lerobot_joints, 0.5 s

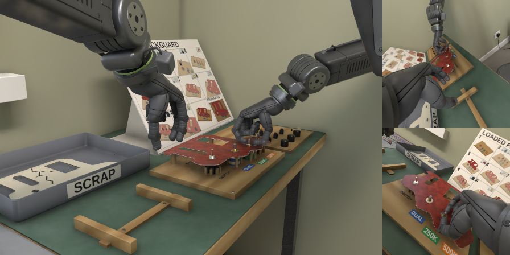R joints 59 51 -92 115 39 -36 56, 447 -79 31, -10 27 -96, 87 49 5, 7, tips 15 25 91, 15 51 92, 6 37 56, -8 34 51, -18 34 46. L joints 82 73 -104 129 83 -39 -14, 383 178 108, 0 0 -100, -38 92 0, 40, tips 13 -13 104, 20 -66 105, 6 -65 105, -8 -34 56, -18 -33 50. Torso joints 793. Base. Camera -68 461 273, 78 -57 -26, -59 -81 1
{"right_j1.pos": 59.1, "right_j2.pos": 51.3, "right_j3.pos": -91.7, "right_j4.pos": 114.7, "right_j5.pos": 39.1, "right_j6.pos": -36.2, "right_j7.pos": 56.2, "right_grip.pos": 8, "right_thumb_x.pos": 14.5, "right_thumb_y.pos": 24.7, "right_thumb_z.pos": 90.5, "right_index_x.pos": 15.2, "right_index_y.pos": 50.5, "right_index_z.pos": 91.9, "right_middle_x.pos": 5.6, "right_middle_y.pos": 37.3, "right_middle_z.pos": 56.3, "right_ring_x.pos": -8.1, "right_ring_y.pos": 34.3, "right_ring_z.pos": 50.7, "right_little_x.pos": -18.0, "right_little_y.pos": 33.9, "right_little_z.pos": 45.8, "left_j1.pos": 82.3, "left_j2.pos": 72.8, "left_j3.pos": -103.9, "left_j4.pos": 128.9, "left_j5.pos": 83.4, "left_j6.pos": -38.8, "left_j7.pos": -14.3, "left_grip.pos": 49, "left_thumb_x.pos": 12.8, "left_thumb_y.pos": -13.1, "left_thumb_z.pos": 104.3, "left_index_x.pos": 19.6, "left_index_y.pos": -65.7, "left_index_z.pos": 105.2, "left_middle_x.pos": 5.5, "left_middle_y.pos": -65.3, "left_middle_z.pos": 104.9, "left_ring_x.pos": -7.9, "left_ring_y.pos": -33.9, "left_ring_z.pos": 55.6, "left_little_x.pos": -17.7, "left_little_y.pos": -32.6, "left_little_z.pos": 50.0, "t1.pos": 792.7, "forward.pos": 0.0, "left.pos": 0.0, "turn_left.pos": 0.0}

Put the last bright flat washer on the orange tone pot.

{"right_j1.pos": 59.1, "right_j2.pos": 51.3, "right_j3.pos": -91.7, "right_j4.pos": 114.7, "right_j5.pos": 39.0, "right_j6.pos": -36.2, "right_j7.pos": 56.2, "right_grip.pos": 18, "right_thumb_x.pos": 14.4, "right_thumb_y.pos": 20.3, "right_thumb_z.pos": 90.6, "right_index_x.pos": 14.2, "right_index_y.pos": 58.6, "right_index_z.pos": 91.9, "right_middle_x.pos": 5.6, "right_middle_y.pos": 36.9, "right_middle_z.pos": 61.7, "right_ring_x.pos": -8.1, "right_ring_y.pos": 34.3, "right_ring_z.pos": 54.5, "right_little_x.pos": -18.0, "right_little_y.pos": 33.9, "right_little_z.pos": 46.8, "left_j1.pos": 82.3, "left_j2.pos": 72.8, "left_j3.pos": -103.9, "left_j4.pos": 128.9, "left_j5.pos": 83.4, "left_j6.pos": -38.8, "left_j7.pos": -14.3, "left_grip.pos": 49, "left_thumb_x.pos": 13.0, "left_thumb_y.pos": -12.8, "left_thumb_z.pos": 104.3, "left_index_x.pos": 19.6, "left_index_y.pos": -65.1, "left_index_z.pos": 105.2, "left_middle_x.pos": 5.0, "left_middle_y.pos": -66.1, "left_middle_z.pos": 104.9, "left_ring_x.pos": -8.7, "left_ring_y.pos": -33.9, "left_ring_z.pos": 55.8, "left_little_x.pos": -17.5, "left_little_y.pos": -32.6, "left_little_z.pos": 50.1, "t1.pos": 792.7, "forward.pos": 0.0, "left.pos": 0.0, "turn_left.pos": 0.0}
